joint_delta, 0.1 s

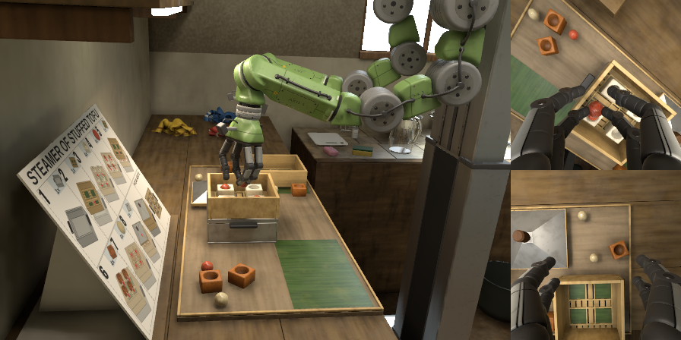R joints 19 -24 67 61 152 107 -142, 514 -319 943, 29 0 -96, 0 -100 0, 119, tips 18 -67 147, 18 67 147, -18 67 147, -18 -67 147. L joints -10 -2 55 57 127 129 -92, 554 145 969, 12 9 -99, 60 -80 0, 31, tips 19 24 147, 18 -23 146, -18 -16 148, -18 16 148. Torso joints 809. Base. Camera 643 1201 1369, -11 -93 -34, -99 11 4

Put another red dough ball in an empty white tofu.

R500500500500500500500499t500501500i500500500m500500500r500500500 L436488503514470529576500t500500500i500500500m500515494r500485494 B500500500
